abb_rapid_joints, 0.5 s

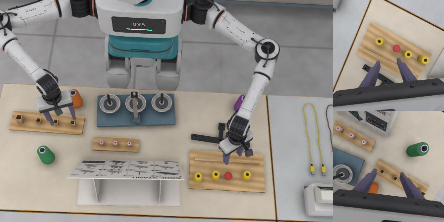R joints 106 65 -112 114 -89 76 -152, 432 -303 128, 8 3 -100, 33 -94 0, 80. L joints 96 55 -107 80 -92 75 -119, 552 403 101, 12 9 -99, 58 -82 0, 58. Torso joints 355. Base. Camera 1084 93 1677, -42 2 -91, -4 100 4
T_ROB_R: MoveAbsJ [106.0,64.9,-111.7,113.5,-89.1,76.4,-151.8], vmax, fine, tool0;
T_ROB_R: g_MoveTo 80.2;
T_ROB_L: MoveAbsJ [95.8,54.6,-106.8,79.8,-92.2,74.7,-119.0], vmax, fine, tool0;
T_ROB_L: g_MoveTo 57.8;
Set_torso [354.8];
Set_base [0.0,0.0,0.0];

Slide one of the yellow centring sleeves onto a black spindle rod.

T_ROB_L: MoveAbsJ [90.6,47.2,-104.5,54.0,-87.4,73.2,-134.7], vmax, fine, tool0;
Set_base [-0.1,0.0,0.0];
